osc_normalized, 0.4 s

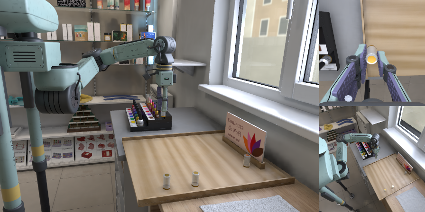R 604 106 156, 0 -1 -100, 1 -100 1, 19. Base. Camera 390 -801 402, 21 95 -25, 98 -21 2

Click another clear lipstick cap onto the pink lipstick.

[0.017, 0.598, 0.078, 0.000, 0.000, 0.000, 0.83, 0.000, 0.000, 0.000]
